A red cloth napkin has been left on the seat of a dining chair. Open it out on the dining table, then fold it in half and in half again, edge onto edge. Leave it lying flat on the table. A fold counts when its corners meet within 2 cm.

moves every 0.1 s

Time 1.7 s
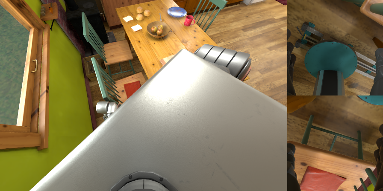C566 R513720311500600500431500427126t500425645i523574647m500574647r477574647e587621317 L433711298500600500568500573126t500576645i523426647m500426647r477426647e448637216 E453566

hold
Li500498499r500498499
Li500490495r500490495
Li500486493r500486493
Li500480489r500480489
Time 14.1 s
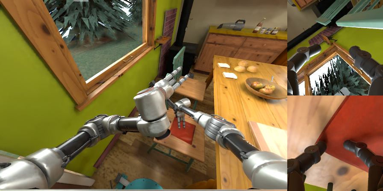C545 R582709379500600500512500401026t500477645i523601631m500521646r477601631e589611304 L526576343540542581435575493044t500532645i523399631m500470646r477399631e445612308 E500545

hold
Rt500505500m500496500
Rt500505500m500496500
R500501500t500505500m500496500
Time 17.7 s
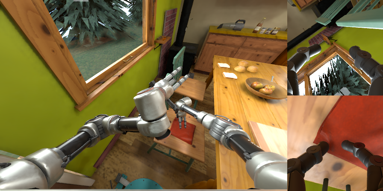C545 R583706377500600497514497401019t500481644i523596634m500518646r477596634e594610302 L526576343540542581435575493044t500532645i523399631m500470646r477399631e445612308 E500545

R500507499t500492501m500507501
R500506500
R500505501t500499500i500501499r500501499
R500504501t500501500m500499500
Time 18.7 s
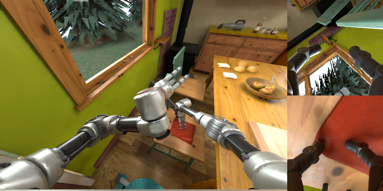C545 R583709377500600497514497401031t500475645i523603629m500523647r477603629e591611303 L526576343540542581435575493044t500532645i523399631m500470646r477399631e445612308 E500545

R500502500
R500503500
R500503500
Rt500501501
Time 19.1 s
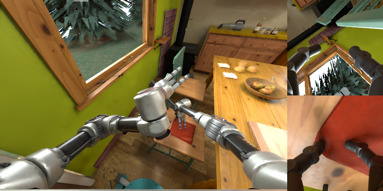C545 R583710377500600497514497401030t500475644i523603629m500523647r477603629e590611304 L526576343540542581435575494044t500532645i523399631m500470646r477399631e445612308 E500545

Rt500502501m500497500
R500503499t500504501m500494500
Rt500505500
Rt500505500m500494500
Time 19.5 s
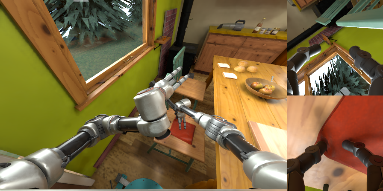C545 R583710378500600498514498401023t500478645i523603629m500519647r477603629e590612304 L526576343540542581435575494044t500532645i523399631m500470646r477399631e445612308 E500545

Rt500505500m500494500
Rt500505500m500494500
Rt500505500m500494500
Rt500505500m500494499
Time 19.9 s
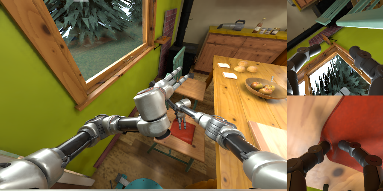C545 R583710377500600498514498401011t500484645i523603629m500512647r477603629e590612304 L526576343540542581435575493044t500532645i523399631m500470646r477399631e445612308 E500545

Rt500504500m500494499
Rt500504500m500494499
Rt500504500m500495500
Rt500504500m500495500
Rt500504501m500495500
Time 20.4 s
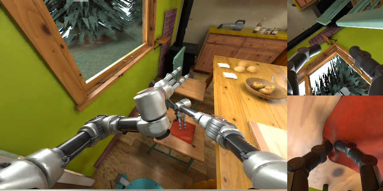C545 R583710377500600497514497401000t500488645i523603629m500506647r477603629e590612304 L526576343540542581435575494044t500532645i523399631m500470646r477399631e445612308 E500545

Rt500504500m500494499
Rt500504498m500491496
Rt500515493i500495504m500475486r500495504
R501503499t500524487i500494505m500463475r500494505
Rt500527484i500494505m500460470r500494505
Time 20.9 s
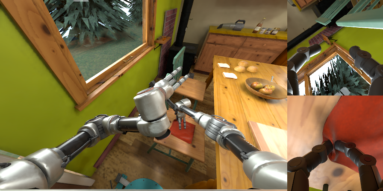C545 R583710377500600497514497401000t500489645i523598633m500506647r477598633e590611304 L526576343540542581435575494044t500532645i523399631m500470646r477399631e445612308 E500545

Ri500494505r500494505
Ri500494505r500494505
Ri500493505r500493505
Ri500493504r500493504
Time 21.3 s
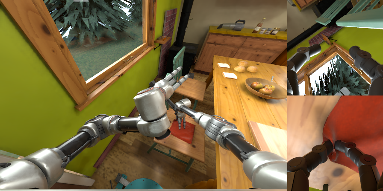C545 R583710377500600497514497401000t500489645i523591639m500506647r477591639e590611304 L526576343540542581435575494044t500532645i523399631m500470646r477399631e445612308 E500545

Ri500494504r500494504
R500501498i500493504r500493504
R501493496i500493504r500493504
R501483493i500496502r500496502
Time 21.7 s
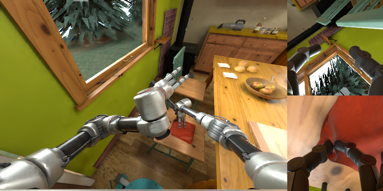C545 R583709376500600497514497401000t500489645i523584643m500506647r477584643e593611302 L526576343540542581435575493044t500532645i523399631m500470646r477399631e445612308 E500545

R502475490i500497501r500497501
R502473489i500498501r500498501
R501477491i500497501r500497501
R501482494i500497501r500497501
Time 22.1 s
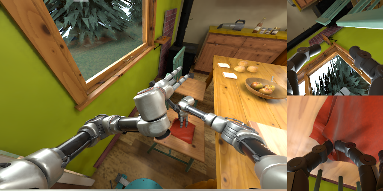C545 R583697372500600497514497401000t500489645i523579644m500506647r477579644e606609297 L526576343540542581435575494044t500532645i523399631m500470646r477399631e445612308 E500545

R501490497
hold
hold
hold
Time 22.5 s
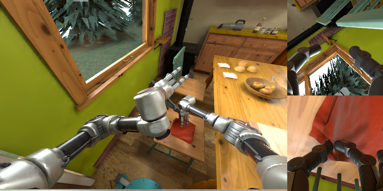C545 R584695371500600497514497401000t500489645i523578645m500506647r477578645e608608296 L526576343540542581435575493044t500532645i523399631m500470646r477399631e445612308 E500545

R500490497500501500500
R500479493
R502466489501502500500
R502456486501503500500
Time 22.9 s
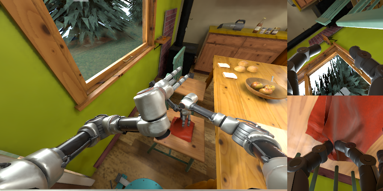C545 R584684368500600498511498401000t500489645i523578645m500506647r477578645e614606293 L526576343540542581435575493044t500532645i523399631m500470646r477399631e445612308 E500545

R502451484500504500500
R502449484500504500500
R503448485500503500500
R503448485500503501500
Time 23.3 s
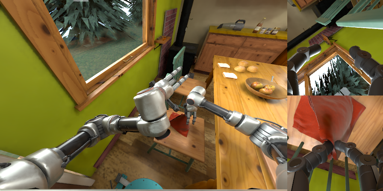C545 R585662361501600500506500400000t500489645i523578645m500506647r477578645e626598288 L526576343540542581435575494044t500532645i523399631m500470646r477399631e445612308 E500545

R503447486500504501500
R504447488500505502500
R505447491501506507500
R506447492501508513500
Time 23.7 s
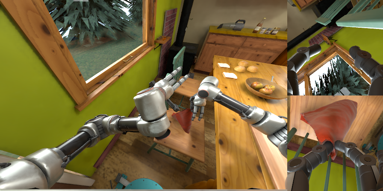C545 R587639356494600502498502400000t500489645i523578645m500506647r477578645e635589283 L526576343540542581435575493044t500532645i523399631m500470646r477399631e445612308 E500545

R507446493501509515500
R507445495502509515500
R506446497502510516500
R507446497502510516500
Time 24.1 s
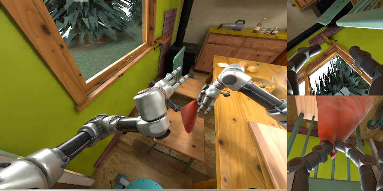C545 R589615354472596508483503402000t500489645i523578645m500506647r477578645e643580276 L526576343540542581435575494044t500532645i523399631m500470646r477399631e445612308 E500545

R507446497502509515500
R507446497502509515500
R506446498502509516500
R506447497502509515500e510480485
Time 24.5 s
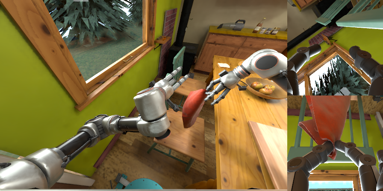C545 R591591353454587517468501405000t500489644i523578645m500506647r477578645e648571269 L526576343540542581435575494044t500532645i523399631m500470646r477399631e445612308 E500545

R506447497503508514500t500526485e508481488
R505447497504506512500e506484490
R505447498504505511500e504485494
R504447498505505510500e503488495
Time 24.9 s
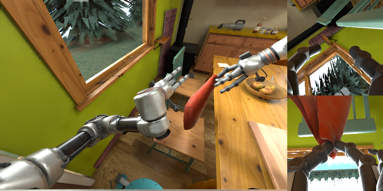C545 R593567352441576527459501409000t500489644i523578645m500506647r477578645e651564264 L526576343540542581435575493044t500532645i523399631m500470646r477399631e445612308 E500545

R504447498505504509500e501491500
R504447498505504509500e500491502
R503447498505504510500e500492502
R503447498505504510500e499492505
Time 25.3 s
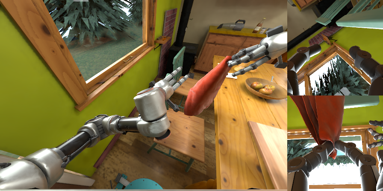C545 R595544351434565536453502412000t500489644i523578645m500506647r477578645e652560265 L526576343540542581435575493044t500532645i523399631m500470646r477399631e445612308 E500545

R503447498505505509500e498493507
R503447499505505509500e497491510
R502448499505504509500
R503448498505504509500
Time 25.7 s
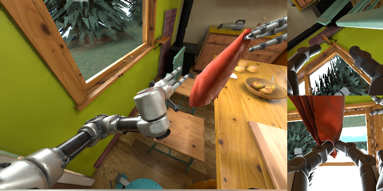C545 R596520351429553546447501415000t500489644i523578645m500506647r477578645e650555270 L526576343540542581434575493044t500532645i523399631m500470646r477399631e445612308 E500545

R503447498505505510500
R503449498505505510500
R502457498505504508500
R502466499504503506500
